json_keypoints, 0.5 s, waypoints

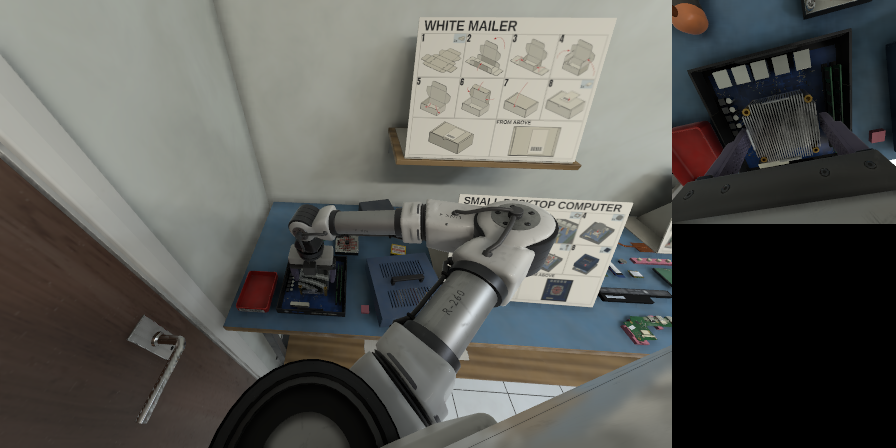R 607 -63 47, 0 -1 -100, -34 -94 1, 94. Base. Head -16 45. Camera 248 -23 622, 68 -20 -71, -28 -96 0
{"arm": {"points": [607.4, -62.0, 167.1, 626.5, -9.4, 46.5, 588.2, -117.1, 47.6]}, "base": [0.0, 0.0, 0.000], "head": [-0.287, 0.785]}

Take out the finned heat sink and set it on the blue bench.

{"arm": {"points": [607.4, -62.0, 166.9, 623.4, -18.2, 46.4, 591.3, -108.3, 47.4]}, "head": [-0.285, 0.785]}
